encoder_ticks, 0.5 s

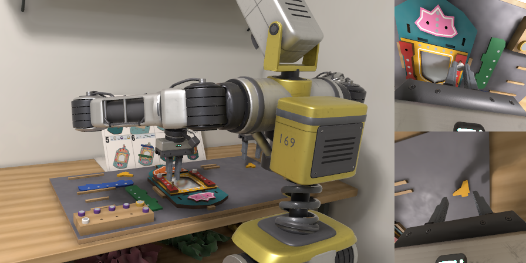R joints 95 47 -116 81 -83 68 32, 504 -298 61, 0 0 -100, 0 -100 0, 58. L joints 76 40 -90 117 77 -87 78, 365 120 82, 0 0 -100, 0 100 0, 16. Torso joints 433. Base. Camera -610 630 509, 83 -50 -25, -50 -86 7
3124,2577,727,2972,1105,2822,2416,58,2916,2498,1024,3380,2920,1056,2932,16,433,0,0,2048

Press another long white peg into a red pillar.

3123,2576,728,2969,1106,2822,2414,58,2875,2491,1001,3354,2872,1090,2922,0,433,0,0,2048
